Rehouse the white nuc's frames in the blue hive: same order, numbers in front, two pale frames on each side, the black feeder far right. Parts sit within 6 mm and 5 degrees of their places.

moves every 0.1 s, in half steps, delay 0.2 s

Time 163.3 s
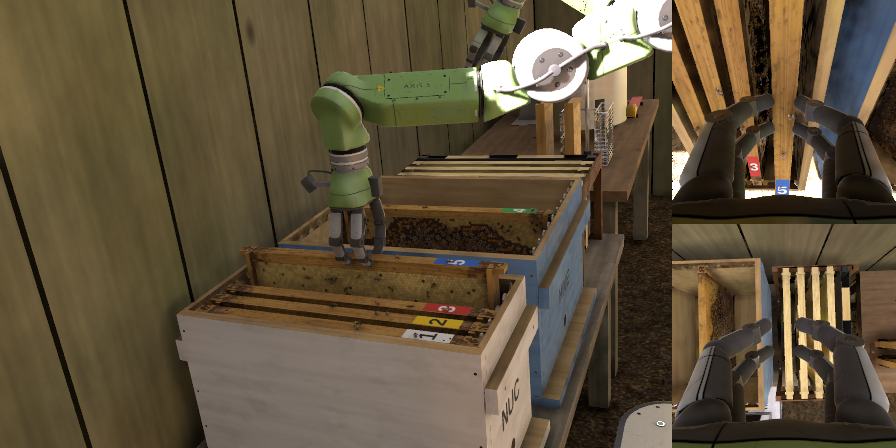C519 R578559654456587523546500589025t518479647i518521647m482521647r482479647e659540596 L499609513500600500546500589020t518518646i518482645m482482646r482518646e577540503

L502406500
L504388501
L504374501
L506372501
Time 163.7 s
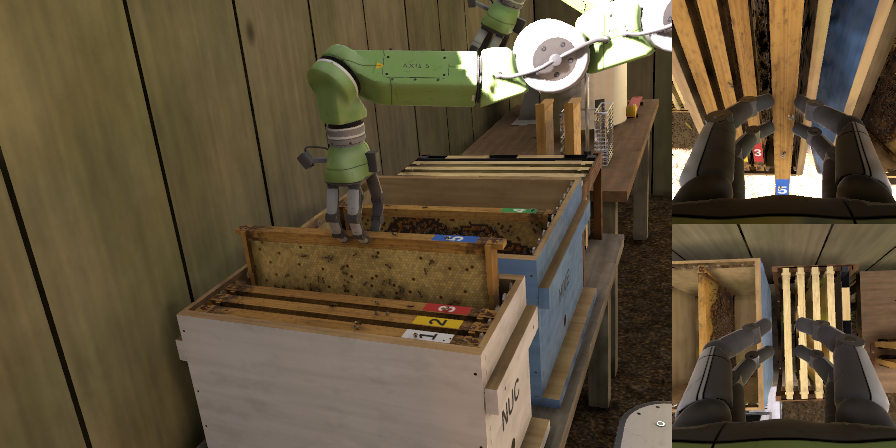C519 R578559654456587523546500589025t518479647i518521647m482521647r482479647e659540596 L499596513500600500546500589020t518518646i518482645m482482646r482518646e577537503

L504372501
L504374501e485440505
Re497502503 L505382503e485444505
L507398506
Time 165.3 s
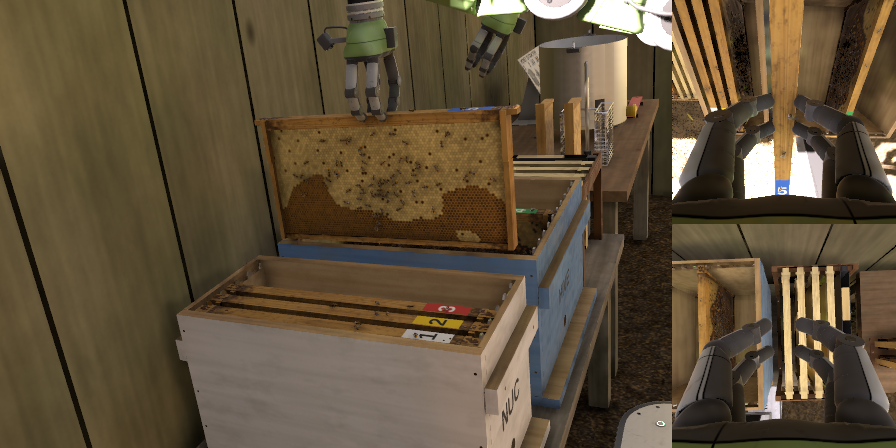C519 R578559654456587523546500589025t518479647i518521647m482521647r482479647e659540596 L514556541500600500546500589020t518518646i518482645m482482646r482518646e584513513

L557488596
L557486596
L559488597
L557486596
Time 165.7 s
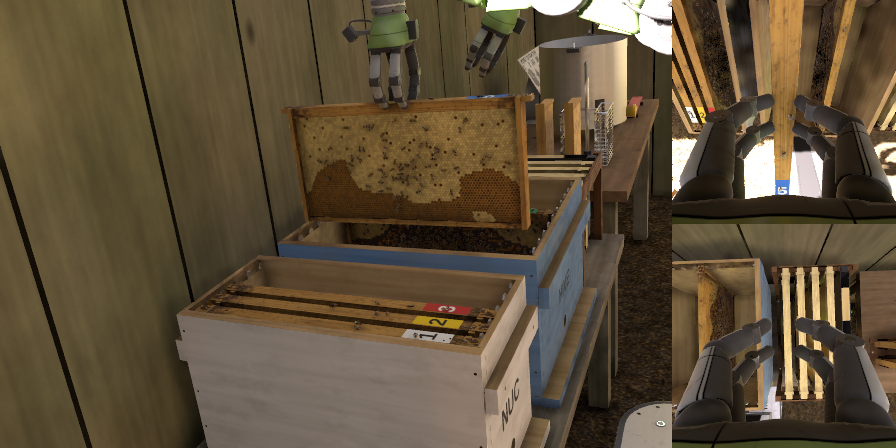C519 R578559655456587523546500589025t518479647i518521647m482521647r482479647e659541596 L525556561500600500546500589020t518518646i518482645m482482646r482518646e588513520

L557488594
L554486592
L550486587
L546486580
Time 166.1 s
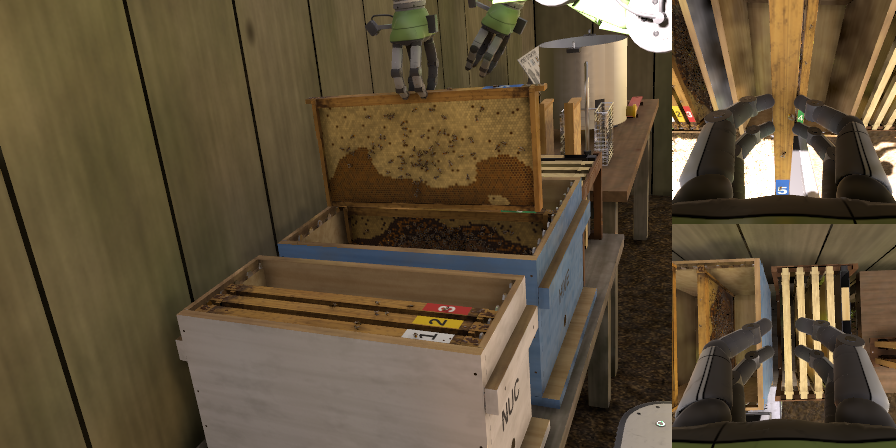C519 R578559655456587523546500589025t518479647i518521647m482521647r482479647e659541596 L536556582500600500546500589020t518518646i518482645m482482646r482518646e591510529

L543488567
L537486557
L527486543
L522490531
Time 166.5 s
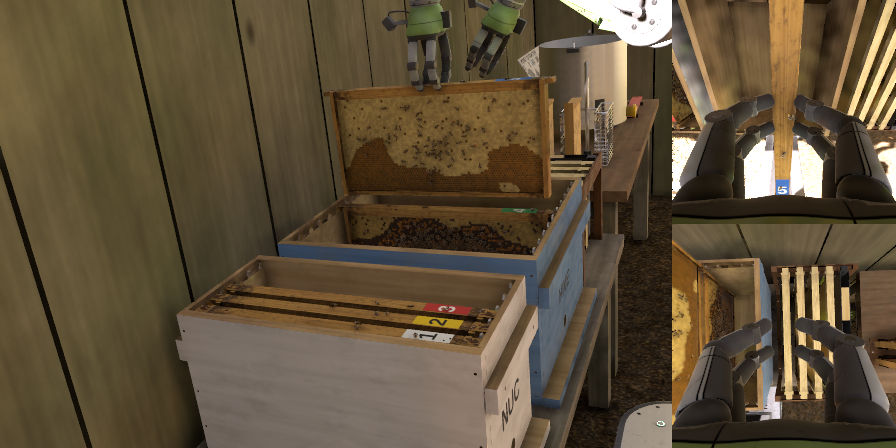C519 R578560655456587523546500589025t518479647i518521647m482521647r482479647e659541596 L544556598500600499546500589020t518518646i518482645m482482646r482518646e593507538

L515502518
L510520510
L507546504
L506570499
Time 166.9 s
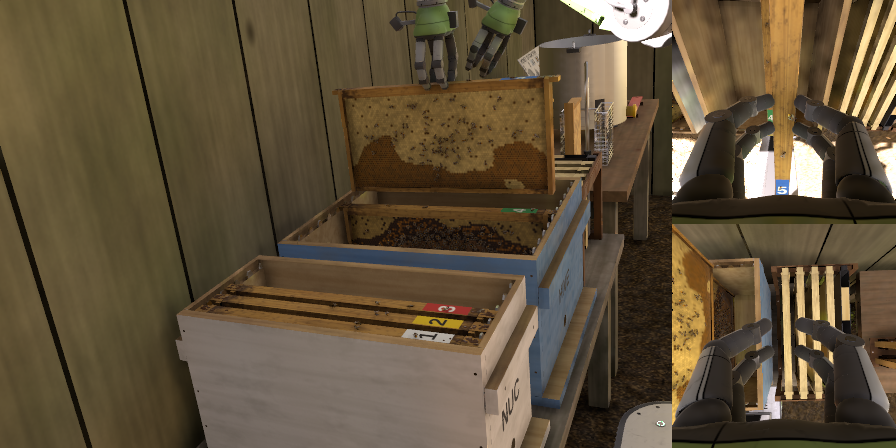C519 R578560655456587523546500589025t518479647i518521647m482521647r482479647e659541596 L548558605500600500546500589020t518518646i518482645m482482646r482518646e594506543

L503588497
L501596494
L502600492
L500600492
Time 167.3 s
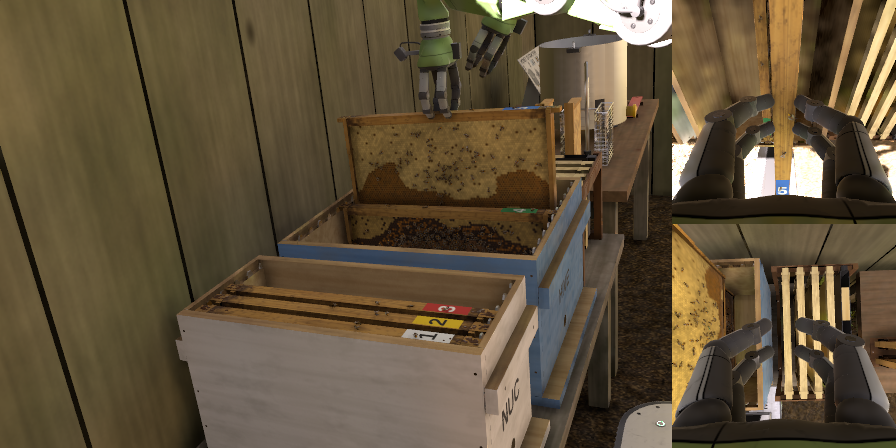C519 R578560655456587523546500589025t518479647i518521647m482521647r482479647e659541596 L548575606500600500546500589020t518518646i518482645m482482646r482518646e594514543

L496600489
L495598485
L497590485
L498576489
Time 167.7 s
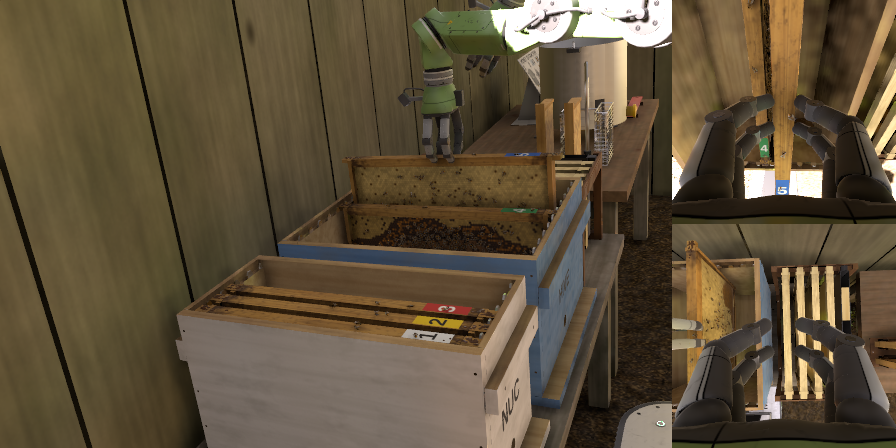C519 R578559655456587523546500589025t518479647i518521647m482521647r482479647e659541596 L548599605500600499546500589020t518518646i518482645m482482646r482518646e594525543

L499556494
L501536496
L500522498
L500516498
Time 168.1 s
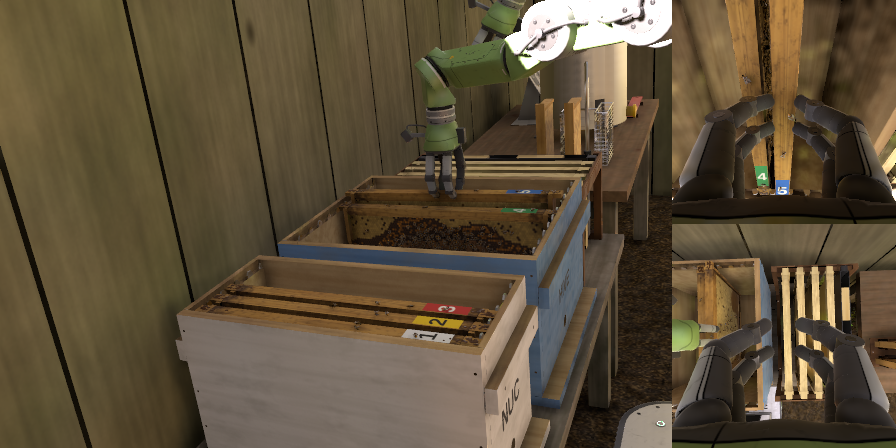C519 R578560655456587523546500589025t518479647i518521647m482521647r482479647e659541596 L547616603500600499546500589020t518518646i518482645m482482646r482518646e593532543

L500506498
L503500497
Le500526498
Le501528496
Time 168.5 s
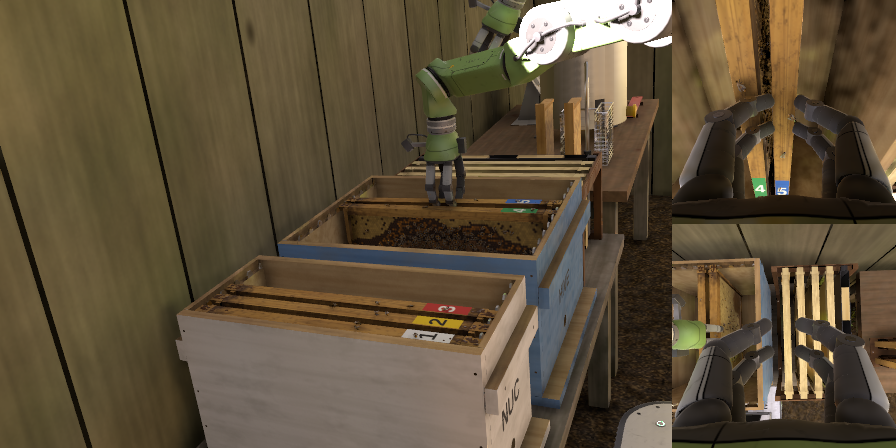C519 R578559655456587523546500589025t518479647i518521647m482521647r482479647e659541596 L547620603500600500546500589020t518518646i518482645m482482646r482518645e592534544

Le501524496
L503500497500500500500
hold
hold
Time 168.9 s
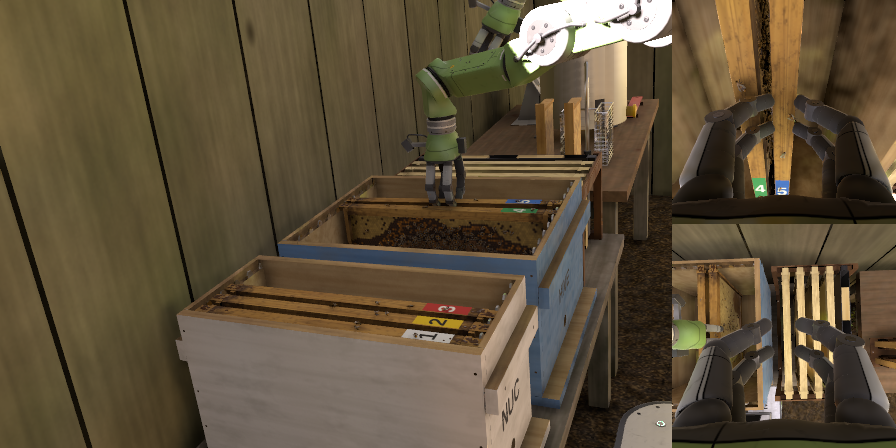C519 R578559655456587523546500589025t518479647i518521647m482521647r482479647e659541596 L547620603500600500546500589020t518518646i518482645m482482646r482518645e592534544

L505508497t500479490i500531485m500532484r500470485
L504508499t500493497i500511496m500512496r500489496
L504506499t500501500i500499500m500499500r500501500
L504504501t500501500r500501500
L504500499t500502500i500499500m500499500r500502500
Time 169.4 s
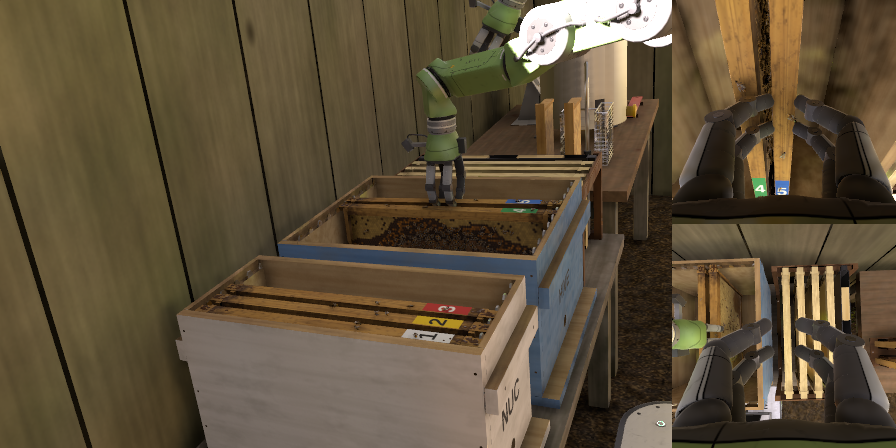C519 R579559654456587523546500589025t518479647i518521647m482521647r482479647e659541596 L547620603499600499546501589021t518518646i518481646m482482646r482518646e592534545

L504498499
L504492499
L503484497
L502468498i500502499m500502499
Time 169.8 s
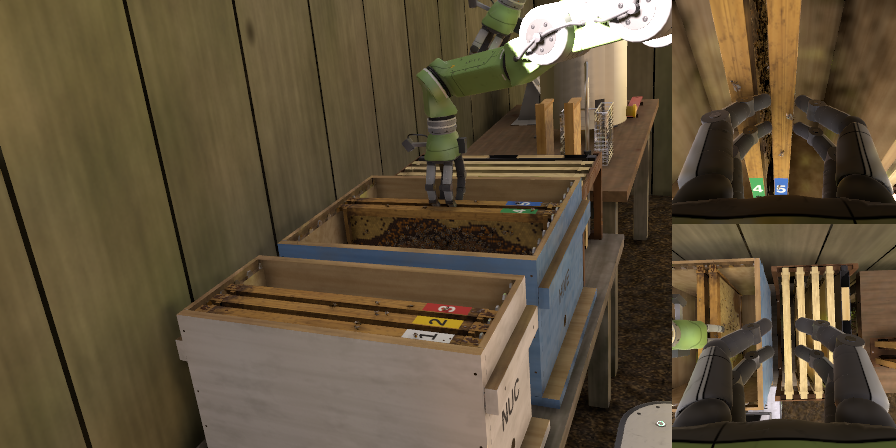C519 R578560655456587523546500589025t518479647i518521647m482521647r482479647e659541596 L547620604500600499546501589026t518520646i518478646m482478647r482520646e592534545

L501452494i500502499m500502499
L495432485t500501500i500499500m500499500r500501500
L488418471t500502501r500502501
L479426454503500505500i500498501m500498501
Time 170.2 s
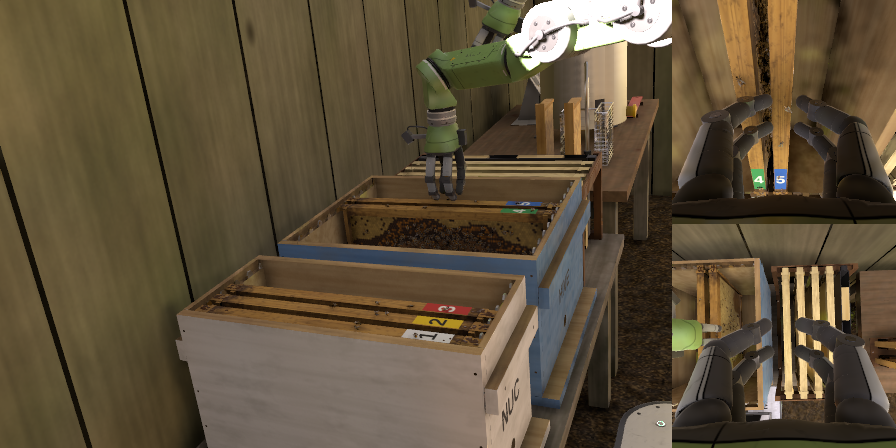C519 R578559655456587523546500589025t518479647i518521647m482521647r482479647e659541596 L548614604500600500546500589025t518520646i518479646m482479646r482521646e593533544

L475444439506500511500
L473468428510500521500r500501500
L470480424513500525500
L464486412514500528500
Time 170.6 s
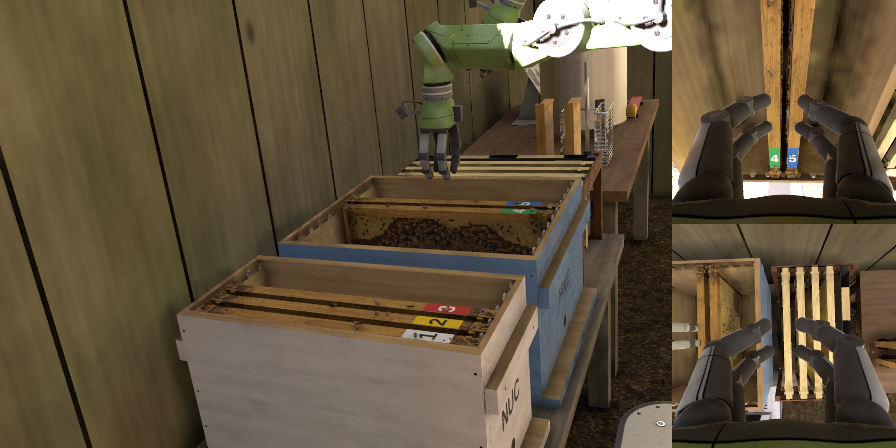C519 R578559655456587523546500589025t518479647i518521647m482521647r482479647e659541596 L544600596496600502546500589029t518522647i518478646m482478647r482522647e596531535

L458486403514500530500
L455488398514500530500
L455488398512500527500
L453490397512498527500
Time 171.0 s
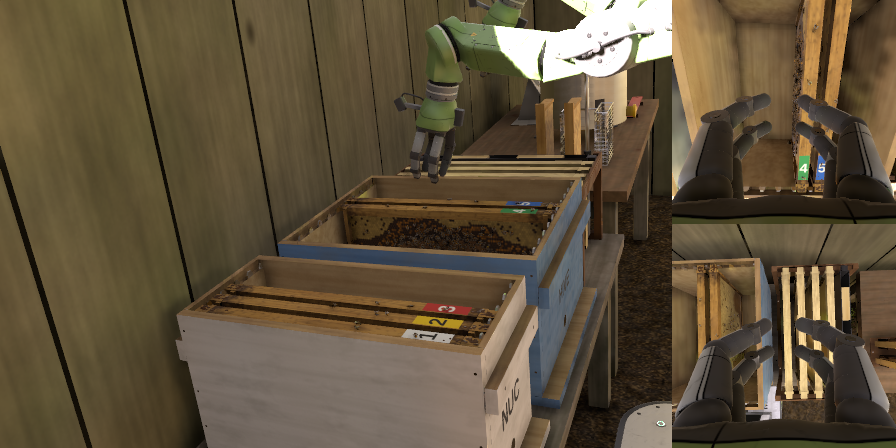C519 R578559655456587523546500589025t518479647i518521647m482521647r482479647e659541596 L536597579477596512546500589029t518522647i518477647m482478647r482523647e606539518

L453492397512498527500
L453496397508500518500
L451498399
L446500402495500493500
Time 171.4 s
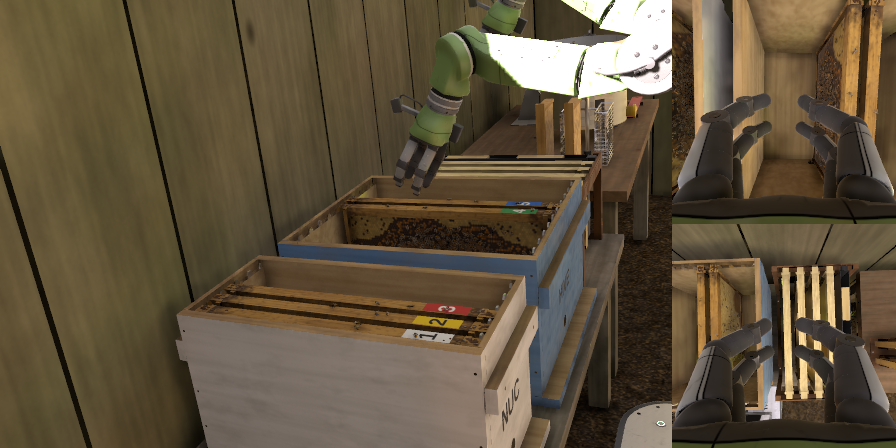C519 R578559654456587523546500589025t518479647i518521647m482521647r482479647e659541596 L526594558459589521546500589029t518522647i518477647m482478647r482523647e617544504

L443504404488498479500
L441504403485498474500
L443506404484500472500
L445508404484500472500
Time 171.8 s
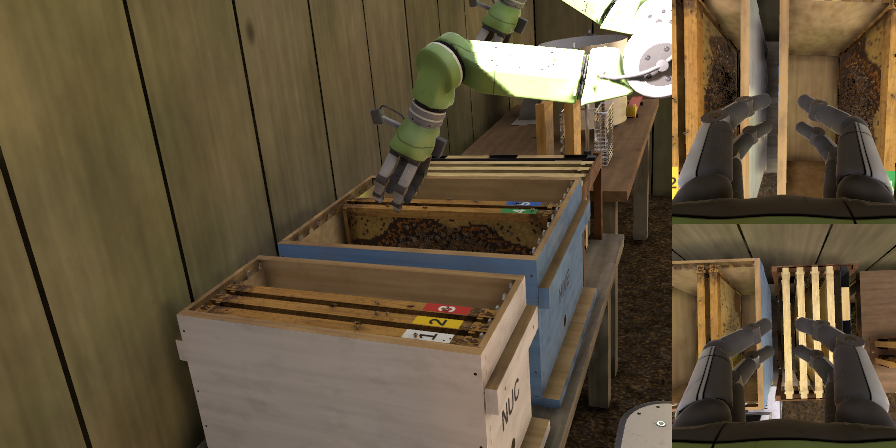C519 R578559654456587523546500589025t518479647i518521647m482521647r482479647e658541596 L515595538462590520546500589029t518522647i518477647m482478647r482523647e612543501

L445506406484500472500
L450508413484500472500
L454508422483500474500
L459514434487498477500
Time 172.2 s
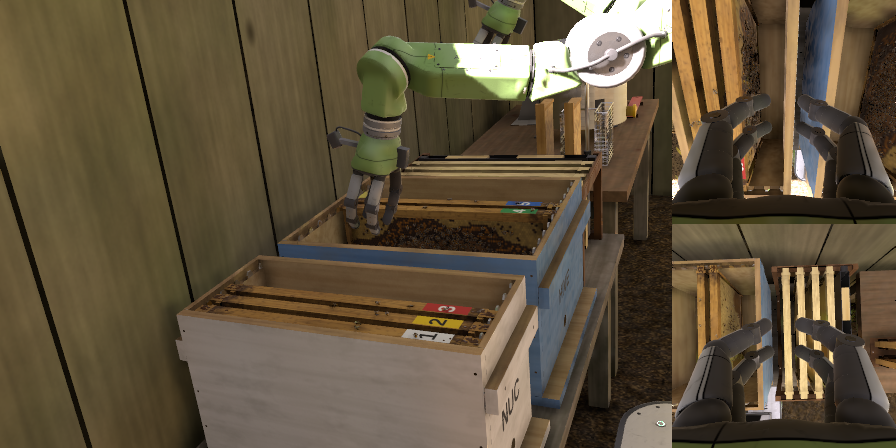C519 R578559654456587523546500589025t518479647i518521647m482521647r482479647e659541596 L504597518481598510546500589029t518522647i518477647m482478647r482523647e592537501

L466524441489498483500
L473542453493500492500
L483554467
L492550482
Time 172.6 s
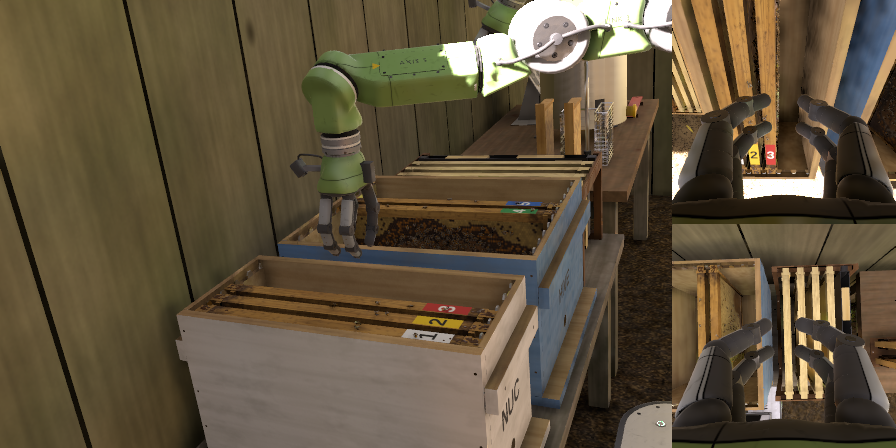C519 R578559654456587523546500589025t518479647i518521647m482521647r482479647e659541596 L496601503499600501545499589029t518522647i518477647m482477647r482523647e573529499

L497532493500500502500
L500514500
hold
hold
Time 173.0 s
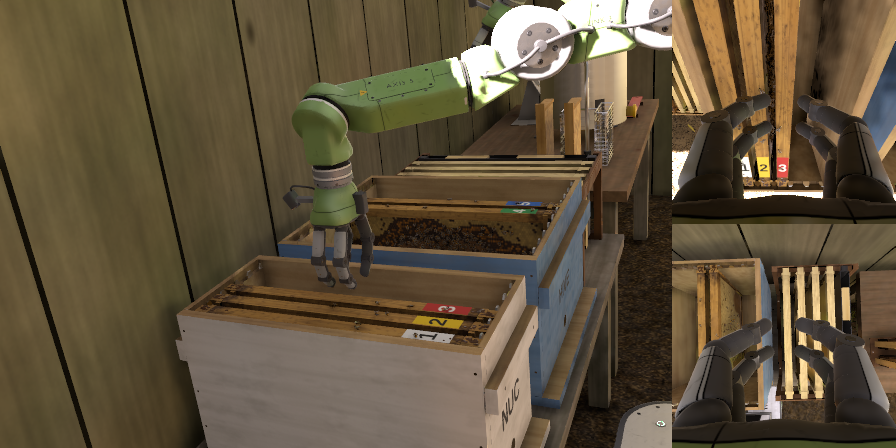C519 R578559654456587523546500589025t518479647i518521647m482521647r482479647e659541596 L493611498501600500546500589029t518522647i518477647m482477647r482523647e568531497

hold
L502508500t500498500i500502500m500502500r500498500
Re498498502 L502518500t500495499i500507498m500508498r500493498e498516502
L504528501t500499500i500502500m500502500r500498500
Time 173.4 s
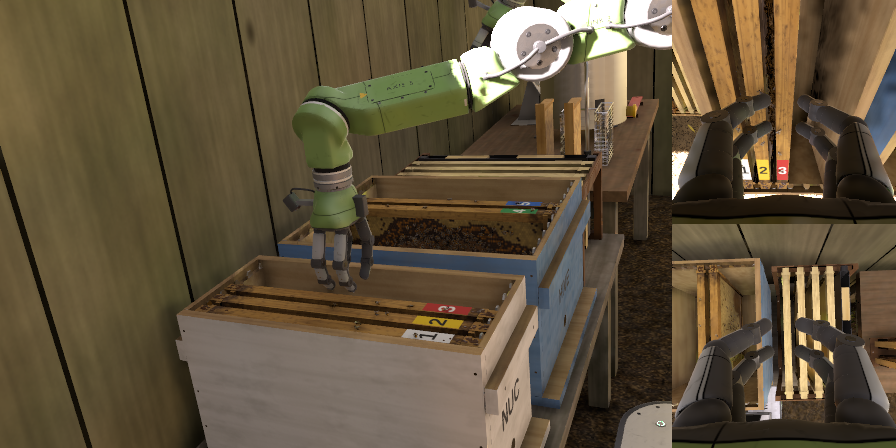C519 R578559654456587523546500589025t518479647i518521647m482521647r482479647e659541596 L493611498500600500546500589029t518522647i518477647m482477647r482523647e568531497

L504532501
L502528500
L502522500
L502512500500500502500
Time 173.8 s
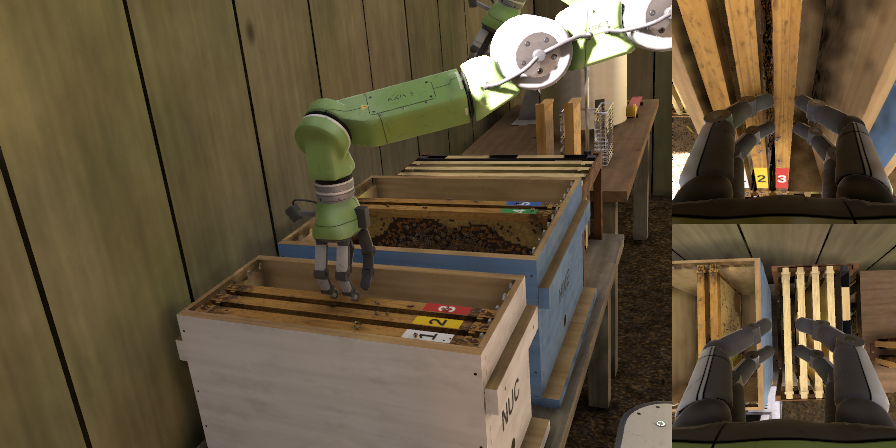C519 R578559654456587523546500589025t518479647i518521647m482521647r482479647e659541596 L493617499500600500546500589024t518520646i518481646m482481646r482520646e568534497

hold
Lm500499500
Lm500499500
Lt500497500r500497500
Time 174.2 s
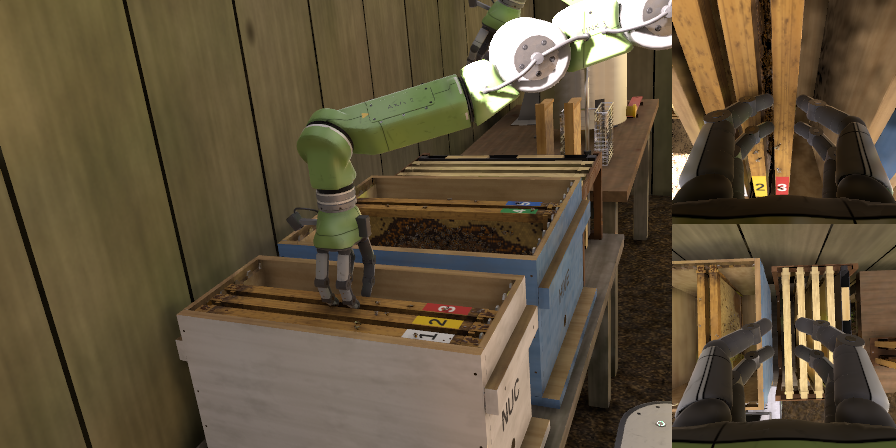C519 R578559654456587523546500589025t518479647i518521647m482521647r482479647e659541596 L493620499499600500546501589025t518521647i518480646m482480647r482521647e567535497

Lt500495500r500495500
Lt500499500i500501500m500501500r500499500
Lt500489496i500517494m500517494r500484494
Lt500479490i500533484m500533484r500469484
Lt500471484i500541475m500541475r500460475
Li500539477m500539477r500460476
Lt500478488i500534479m500534479r500464478
